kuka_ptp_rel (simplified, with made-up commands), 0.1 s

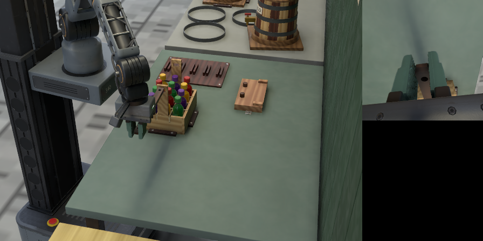R joints 42 38 84 0 58 -141, 452 -349 179, 0 1 -100, -99 -15 0, 18. Torso joints 529. Base. Camera 1018 -1358 993, -33 76 -56, 92 39 -1

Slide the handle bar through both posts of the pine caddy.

PTP_REL {A1 0.02, A2 0.25, A3 -0.06, A4 0.01, A5 -0.20, A6 -0.03}
GRIP(8.2)
